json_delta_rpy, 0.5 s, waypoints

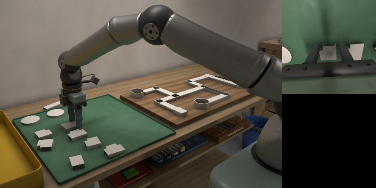R 653 290 29, 0 0 -100, -100 0 0, 49. Camera -166 642 477, 72 -58 -37, -63 -78 1

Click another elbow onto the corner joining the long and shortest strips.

{"arm": {"position": {"x": -0.5, "y": -0.9, "z": -5.4}, "rotation": {"roll": 0.0, "pitch": 0.1, "yaw": -0.4}, "grip": 0.25}}
